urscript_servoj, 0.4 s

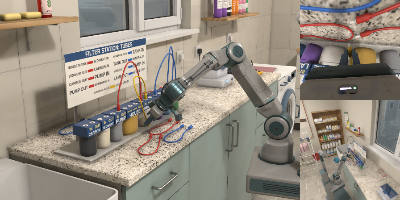R joints 6 32 58 98 -76 67 87, 603 234 956, 63 -25 -73, 19 97 -17, 13. Torso joints 369. Base. Camera 5 1840 1523, 33 -91 -26, -94 -34 -2
servoj([0.1003, 0.5556, 1.0046, 1.7183, -1.3255, 1.1744, 1.5162])
rq_move(226)
set_torso([0.369])
set_base([0.000, 0.000, 0.0000])

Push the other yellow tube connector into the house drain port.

servoj([0.1011, 0.4315, 1.0896, 1.6740, -1.2981, 1.1969, 1.5456])
rq_move(255)
set_base([0.000, 0.000, 0.0002])
